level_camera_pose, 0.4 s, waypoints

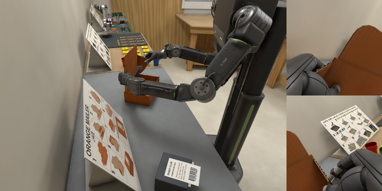R 8 494 1103, -72 41 -55, -62 -3 79, 7, tips 15 30 105, 18 51 106, 5 49 106, -10 44 100, -23 43 92. L -90 494 930, 18 31 94, 98 4 -20, 0, tips 12 -40 100, 14 -50 105, 4 -51 104, -11 -52 101, -23 -54 92. Base. Camera 1463, 0 57 82, 100 1 0
R502624526428541445438497579007t500500500i500500500m500500500r500500500l500500500 L477624482518531594598504480000t500500500i500500500m500500500r500500500l500500500 B500500500

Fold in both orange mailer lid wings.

R502624519428541444438497578018t498493498i500506498m499507499r500512501l500513500 L478624483520531593598503478000t500497499i502518492m499511495r501506498l500501500
